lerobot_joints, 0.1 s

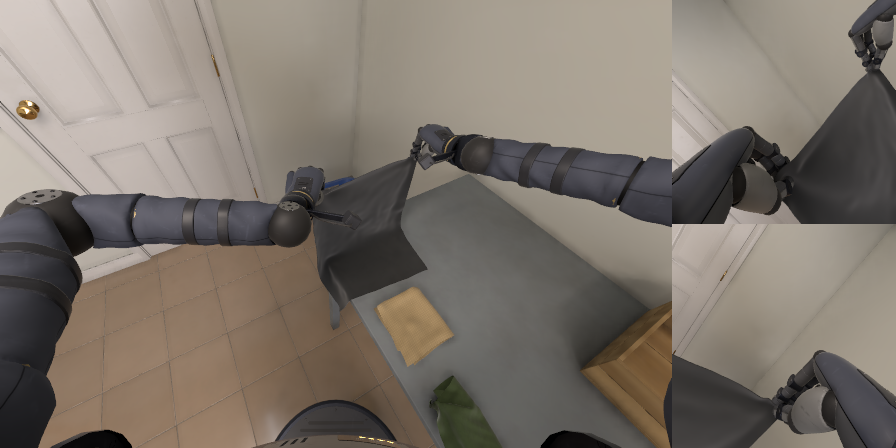R joints 91 46 -109 84 23 -21 77, 733 -215 285, 46 14 -88, 84 25 48, 0, tips 13 41 125, 20 50 125, 4 50 126, -13 47 122, -28 49 109. L joints 77 31 -98 115 4 -78 95, 587 43 276, 52 -5 -85, -85 7 -52, 0, tips 15 -44 122, 22 -56 125, 4 -55 124, -13 -51 122, -28 -53 109. Torso joints 806. Base. Head 0 50. Camera 127 0 713, 64 0 -77, 0 -100 0
{"right_j1.pos": 90.7, "right_j2.pos": 45.6, "right_j3.pos": -108.9, "right_j4.pos": 83.9, "right_j5.pos": 23.0, "right_j6.pos": -20.6, "right_j7.pos": 77.4, "right_grip.pos": 0, "right_thumb_x.pos": 13.1, "right_thumb_y.pos": 40.6, "right_thumb_z.pos": 124.7, "right_index_x.pos": 20.3, "right_index_y.pos": 49.7, "right_index_z.pos": 125.4, "right_middle_x.pos": 4.2, "right_middle_y.pos": 49.8, "right_middle_z.pos": 126.2, "right_ring_x.pos": -12.8, "right_ring_y.pos": 46.9, "right_ring_z.pos": 121.9, "right_little_x.pos": -27.6, "right_little_y.pos": 48.9, "right_little_z.pos": 109.4, "left_j1.pos": 77.4, "left_j2.pos": 31.3, "left_j3.pos": -98.0, "left_j4.pos": 114.8, "left_j5.pos": 4.3, "left_j6.pos": -77.8, "left_j7.pos": 94.7, "left_grip.pos": 0, "left_thumb_x.pos": 15.5, "left_thumb_y.pos": -44.4, "left_thumb_z.pos": 121.6, "left_index_x.pos": 21.5, "left_index_y.pos": -55.7, "left_index_z.pos": 125.2, "left_middle_x.pos": 3.7, "left_middle_y.pos": -54.9, "left_middle_z.pos": 124.0, "left_ring_x.pos": -12.8, "left_ring_y.pos": -51.3, "left_ring_z.pos": 121.7, "left_little_x.pos": -28.0, "left_little_y.pos": -53.3, "left_little_z.pos": 109.4, "t1.pos": 806.1, "forward.pos": 0.0, "left.pos": 0.0, "turn_left.pos": 0.0, "pan.pos": 0.1, "tilt.pos": 50.0}

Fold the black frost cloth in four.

{"right_j1.pos": 86.8, "right_j2.pos": 43.2, "right_j3.pos": -105.9, "right_j4.pos": 80.0, "right_j5.pos": 19.1, "right_j6.pos": -19.8, "right_j7.pos": 78.8, "right_grip.pos": 0, "right_thumb_x.pos": 17.0, "right_thumb_y.pos": 59.3, "right_thumb_z.pos": 117.5, "right_index_x.pos": 19.6, "right_index_y.pos": 39.0, "right_index_z.pos": 121.0, "right_middle_x.pos": 4.7, "right_middle_y.pos": 43.8, "right_middle_z.pos": 123.0, "right_ring_x.pos": -12.8, "right_ring_y.pos": 46.9, "right_ring_z.pos": 121.9, "right_little_x.pos": -27.5, "right_little_y.pos": 49.6, "right_little_z.pos": 109.3, "left_j1.pos": 76.7, "left_j2.pos": 31.4, "left_j3.pos": -99.4, "left_j4.pos": 111.8, "left_j5.pos": 2.4, "left_j6.pos": -75.7, "left_j7.pos": 96.4, "left_grip.pos": 0, "left_thumb_x.pos": 17.1, "left_thumb_y.pos": -53.4, "left_thumb_z.pos": 117.8, "left_index_x.pos": 20.3, "left_index_y.pos": -48.3, "left_index_z.pos": 122.1, "left_middle_x.pos": 3.9, "left_middle_y.pos": -52.7, "left_middle_z.pos": 123.0, "left_ring_x.pos": -12.8, "left_ring_y.pos": -51.2, "left_ring_z.pos": 121.7, "left_little_x.pos": -27.9, "left_little_y.pos": -53.2, "left_little_z.pos": 109.4, "t1.pos": 805.7, "forward.pos": 0.1, "left.pos": 0.0, "turn_left.pos": 0.0, "pan.pos": 0.1, "tilt.pos": 50.0}
